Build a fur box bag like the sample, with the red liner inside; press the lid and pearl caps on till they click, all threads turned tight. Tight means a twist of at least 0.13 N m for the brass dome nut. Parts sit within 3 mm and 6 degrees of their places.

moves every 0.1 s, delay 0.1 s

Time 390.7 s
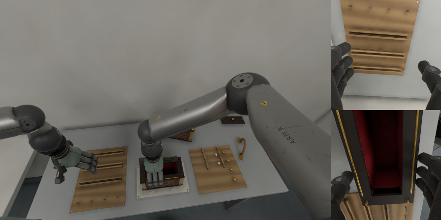C548 R482674312500600499512499401105t500436645i523558646m500559647r477559647e543557315 L407654309500600500401500487105t500562645i523439646m500439646r477439647e355551268

Rm500502500
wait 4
Lt500502500i500493499m500498500r500493499
Lt500507501i500479495m500494501r500484497
Lt500510500i500471491m500490500r500469490
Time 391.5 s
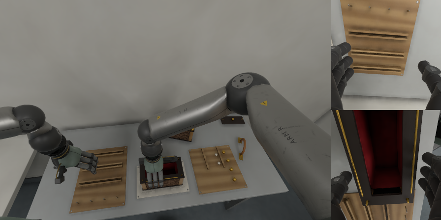C548 R482674312500600499512499401110t500435645i523563646m500563647r477562647e543557315 L407654309500600500401500487106t500563645i523438646m500439646r477437646e355551268

Lt500510500i500468485m500490500r500471487
Lt500507499i500478487r500480489
Lm500497500r500489492
Lr500493494
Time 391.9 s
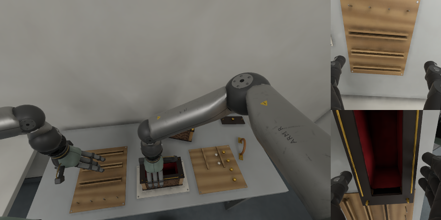C548 R482674312500600499512499401110t500435645i523563646m500563647r477562647e543557315 L407654309500600500401500487126t500574645i523402633m500427647r477405635e355551268

hold
R501498499 Lt500498500i500499499m500502500
R501490499 Lt500494500m500506500
R501482499 Lt500491500m500508500
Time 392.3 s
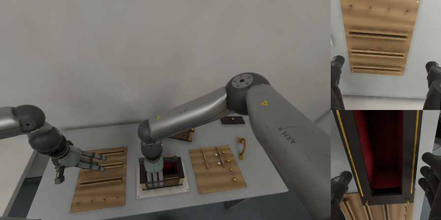C548 R482674312500600499512499401110t500435645i523563646m500563647r477562647e543557315 L407654309500600500401500487126t500575645i523398630m500427647r477398629e355551268

R501479499 Lt500490500m500509500
R501480498 Lt500490500m500510500
R501488498 Lt500491500m500510500
Lt500493500m500511500
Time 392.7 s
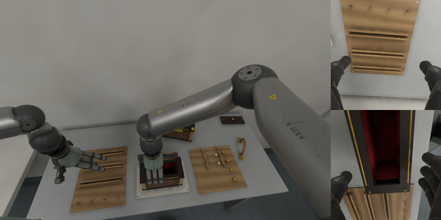C548 R482666312500600499512499401110t500435645i523563646m500563647r477562647e545552315 L407654309500600500401500487108t500564645i523398629m500438647r477398629e355551268

Lt500494500m500511500
Lt500494500m500511500
Lt500493499m500511495
Lt500492500m500511491
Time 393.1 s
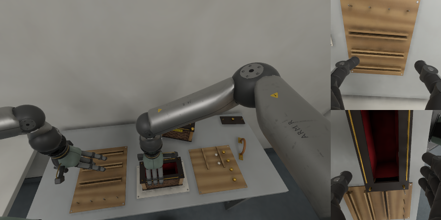C548 R482665312500600499512499401110t500435645i523563646m500563647r477562647e545551315 L407654309500600500401500487087t500556645i523398629m500451647r477398629e355551268

Lt500492499m500511487
Lt500491496m500510488
Lt500491494m500510493
Lt500491491m500510497
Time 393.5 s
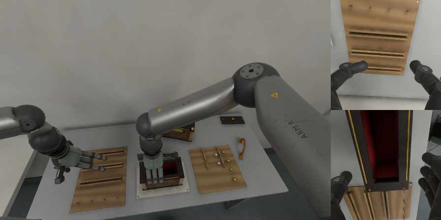C548 R482665312500600499512499401110t500435645i523563646m500563647r477562647e545551316 L407654309500600500401500487062t500547644i523398629m500467634r477398629e355551268

Ri500501500r500501500 Lt500491488m500506499
Rt500498501i500509499m500502500r500508499 Lt500491489m500506499
Rt500494501i500520495m500506500r500523494 Lt500491493m500505500
Rt500493501i500531487m500509500r500528490 Lt500493497
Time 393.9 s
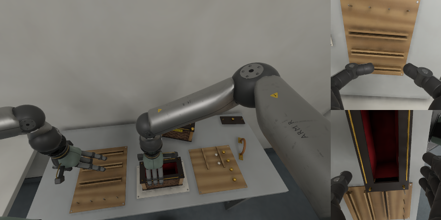C548 R482665312500600499512499401113t500434645i523568646m500564647r477568646e545551315 L407654309500600500401500487038t500533630i523398629m500477631r477398629e355551268

Rt500493500i500529485m500508500r500525488 Lt500494500m500502500
Rt500494499i500520488r500516490 Lt500494501
Rr500509493 Lt500497500m500502499
Rt500498500r500507495 Lt500497499i500504503m500503498r500502502
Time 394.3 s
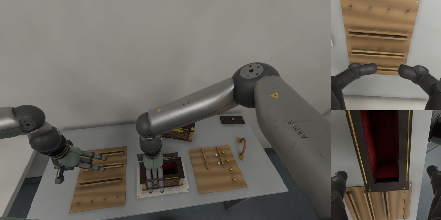C548 R482665312500600499512499401126t500426645i523600631m500574646r477595635e545551315 L407654309500600500401500487029t500526629i523398629m500480631r477398629e355551268

Li500505505m500503499r500503503
R505500499500501500500t500504500m500497500r500503498 Lt500497499i500505504m500504499r500504503
R518501499500507500500t500507500m500494500 Lt500499501i500501501m500497501r500501501
R532502499500512500500t500510500m500491500 Lt500499501i500496496m500497501r500497498
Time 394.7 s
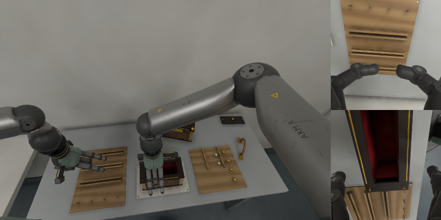C548 R483665312500600499512499401126t500425645i523601630m500573647r477603629e546551316 L407654309500600500401500487023t500524628i523402633m500483629r477401631e355551268

R542503499500516500500t500510500m500490500
R546504499500518500500t500509500m500490500
R547504499501519500500t500508500m500490500
R547504498501519500500t500506500m500490500
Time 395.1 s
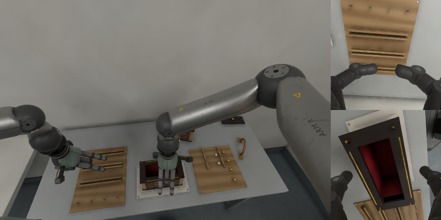C548 R499666313500600499489499401106t500437645i523601630m500561647r477603629e561553316 L407654309500600500401500487025t500523629i523398629m500480630r477397629e355551268

R545504498500518500500t500506500m500489500
R546504498500519500500t500506500m500489499
R547504499500519500500t500507499m500489494e541498487
R546504499500518500500t500508499m500489490
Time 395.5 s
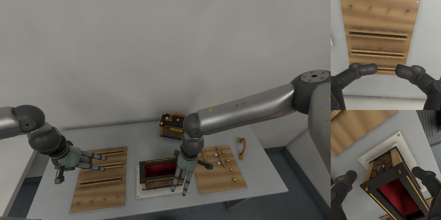C548 R519669313500600500461499408086t500444646i523601630m500548647r477603629e581554312 L407654309500600500401500487025t500523629i523398629m500480630r477398629e355551268

R546504499500518500500t500509500m500489487
R546504498500519500500t500509496m500490489
R546504499500519500500t500509493m500490494
R545504499500518500500t500509490m500490497
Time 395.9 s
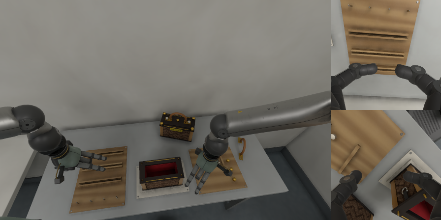C548 R539670313500600499437499423061t500453645i523601630m500532633r477603629e599554304 L406654309500600500401500487025t500523629i523398629m500480630r477398629e355551267

R545504499500518500500t500509488m500494499e538507470
R547504499500519500500t500509490m500495500
R547504499500519500500t500509493m500497500
R547506498500519500500t500508497
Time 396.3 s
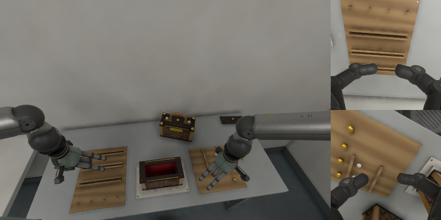C548 R559672313499600499417499444040t500466632i523601630m500523630r477603629e616556291 L406654309500600500401500487025t500523629i523398629m500480630r477398629e355551267

R546510498500518500500t500506500
R541518499501517500500t500506501e517512475
R530534500501512500500t500504500m500498499e506524486
R518546499500507499500t500499500m500499500e495528500
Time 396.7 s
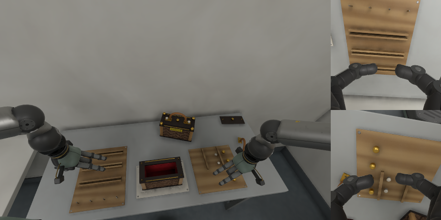C548 R578677313499600500405499468030t500474629i523601630m500521631r477603629e626558278 L406653309500600500401500487025t500523629i523398629m500480630r477398629e354551268

R507545499t500502500e489525508
R501536499t500502499m500496499r500499501e489519509
R499519499t500501500m500501500r500499500e494512504
Rt500501500e498504501
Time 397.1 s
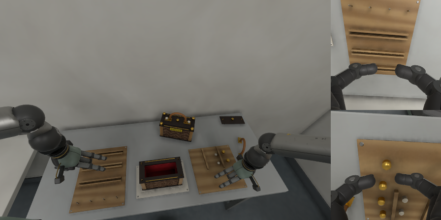C548 R583696313500600499403499475026t500476629i523601630m500520630r477603629e623569279 L406654309500600500401500487025t500523629i523398629m500480630r477398629e354551268

Rm500502501r500501499
Rr500502498
Rt500501500
Rr500504496
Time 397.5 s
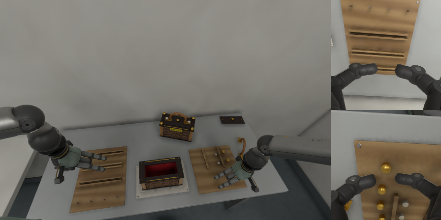C548 R582698313500600500403500474027t500477629i523601630m500521631r477599632e622570280 L406654309500600500401500487025t500523629i523398629m500480630r477398629e354551268

R500499500r500504496
hold
hold
R500507498
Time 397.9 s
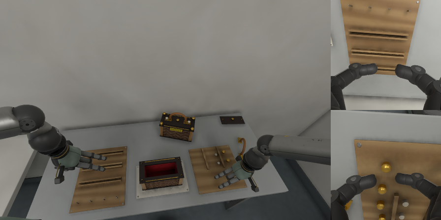C548 R582697313500600500403500474026t500477629i523601630m500521631r477599632e622570279 L406654309500600500401500487025t500523629i523398629m500480630r477398629e354551268

R500514497
R501515497
R501513499
R500508499
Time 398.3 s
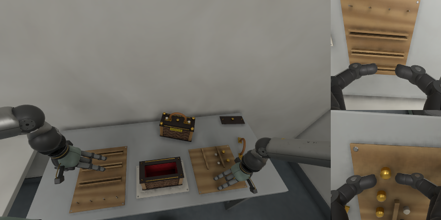C548 R582702313500600500403500474026t500477629i523601630m500521631r477599632e621573280 L406654309500600500401500487025t500523629i523398629m500480630r477398629e354551268

hold
hold
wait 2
Rt500501500m500498500r500504497
Rt500505500m500495500
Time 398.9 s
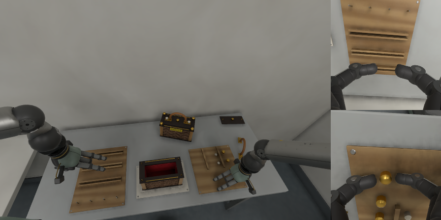C548 R582704313500600500403500474026t500477629i523601630m500521631r477599632e620574280 L406654309500600500401500487025t500523629i523398629m500480630r477398629e354551268

Rm500495500
Rt500504500m500495500
Rt500503500m500495500
Rt500503500m500495500
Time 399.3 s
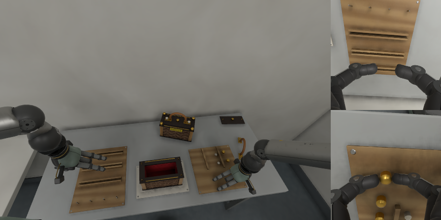C548 R582704313500600500403500474017t500481629i523601630m500516631r477602629e620574280 L406654309500600500401500487025t500523629i523398629m500480630r477398629e354551268

Rt500500499m500497498
Rt500502498i500499501m500494496r500497503
Rt500505496i500495504m500489493r500494505
Rt500506496i500492506r500494505
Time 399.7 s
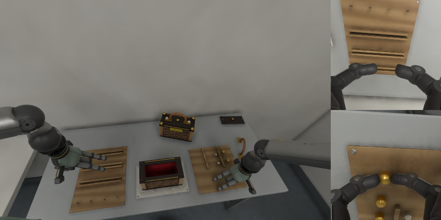C548 R582704313500600500403500474014t500482629i523601631m500514630r477602630e620574280 L406654309500600500401500487025t500523629i523398629m500480630r477398629e354551268

Rt500508497i500493505m500489495r500494505
Rt500507497i500494505r500494505
Ri500493505r500494505
Rm500488494r500493505
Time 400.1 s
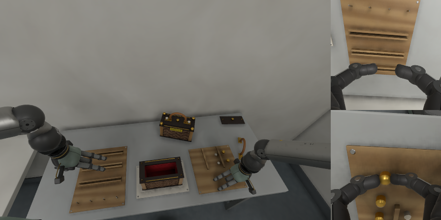C548 R582704313499600500403499474012t500483628i523595635m500513630r477596635e620574280 L406654309500600500401500487025t500523629i523398629m500480630r477398629e355551268

hold
R502498499i500493504
R502485499
R501470499i500493504r500495503
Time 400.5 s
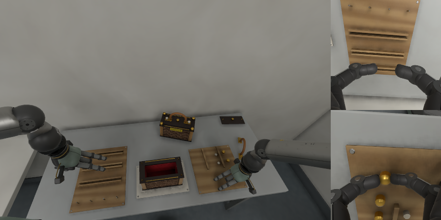C548 R582704313499600500403499474012t500483628i523592638m500513630r477592638e621574280 L406654309500600500401500487025t500523629i523398629m500480630r477398629e355551268

R500457500i500493504r500496502e512474494
R500449499i500493504r500496502e513470492
R499447499500500500500i500493503r500495502
R496448499500499500500i500495502r500495503
